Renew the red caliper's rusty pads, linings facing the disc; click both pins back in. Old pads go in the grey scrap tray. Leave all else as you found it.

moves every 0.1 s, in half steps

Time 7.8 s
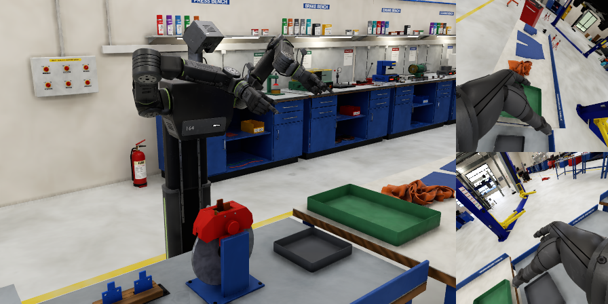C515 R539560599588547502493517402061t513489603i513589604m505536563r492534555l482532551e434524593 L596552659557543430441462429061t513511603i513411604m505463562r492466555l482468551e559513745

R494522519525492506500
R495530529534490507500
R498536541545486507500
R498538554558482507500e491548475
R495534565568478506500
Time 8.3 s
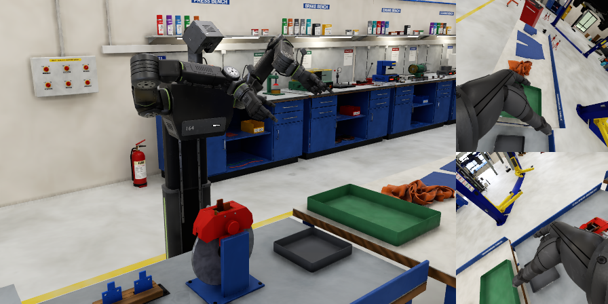C515 R539566606585548520499541409061t513489603i513589604m505536563r492534555l482532551e433529590 L596552659557543430441462429061t513511603i513411604m505463562r492466555l482468551e559513745

R493524577579474502500
R491506584590472496500
R490482586599470491500
R489454578608472481500e474584473
R488424562615476472500e466588476
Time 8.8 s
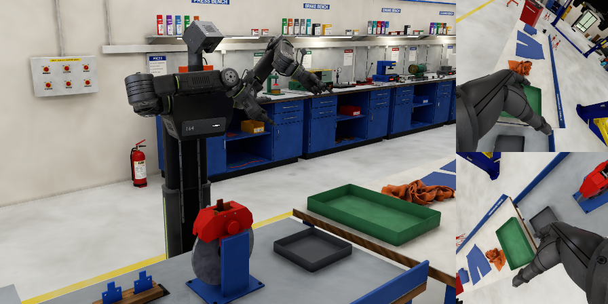C515 R538567621579527555512582443061t513489603i513589604m505536563r492534555l482532551e430543584 L595552659557543430441462429061t513511603i513411604m505463562r492466555l482468551e559513745

R484396533621484464500e466596480
R480372492626494455500e456606484
R474358444631506450500e452612489
R465360389634518447500e448614497
R454378334635532450500e444614505
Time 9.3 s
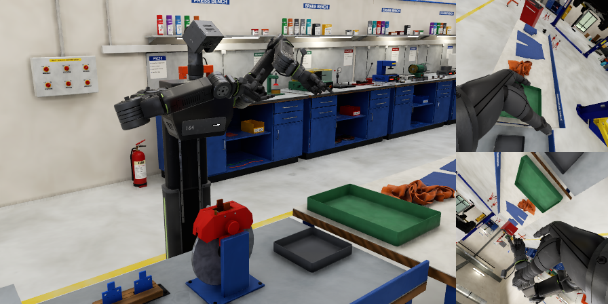C515 R534540621572449547541586530061t513489603i513589604m505536563r492534555l482532551e422562581 L596552659557543430441462429061t513511603i513411604m505463562r492466555l482468551e559512745

R443412283635546457500e441612512
R427458246636556465500e437610520
R412512226636562476500e433606528
R397570225634564489500
R384624238630562503500e430592542
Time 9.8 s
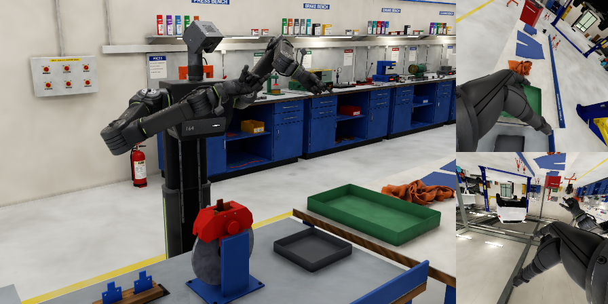C515 R520531569558429459574524562061t513489603i513589604m505536563r492534555l482532551e409582585 L595552659557543430441462429061t513511603i513411604m505463562r492466555l482468551e559513745

R372668269628558514500e429582546
R365702308625548524500e431572550
R362720356621538530500e431562552
R362724402616524533500e434552553
R368714449609510534500e438542552
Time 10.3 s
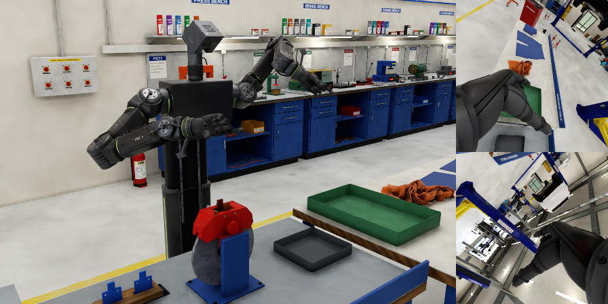C515 R494571529540498408591492540061t513489603i513589604m505536563r492534555l482532551e394595594 L595552659557543430441462429061t513511603i513411604m505463562r492466555l482468551e559513745

R374692491601498528500e439532549
R386662525592486521500e442522546
R396630549583478513500e446516545
R409596566574472506500e451508541
R418566573565470498500
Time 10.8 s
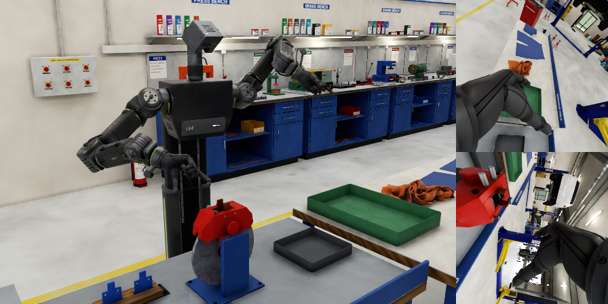C515 R472605533543557430590481540061t513489603i513589604m505536563r492534555l482532551e382600604 L595552659557543430441462429061t513511603i513411604m505463562r492466555l482468551e559513745

R427540575554468491500
R435520569544468487500
R443504562537470485500e469496526
R453494555530474483500e473494520
R461488546524478483500e478494516
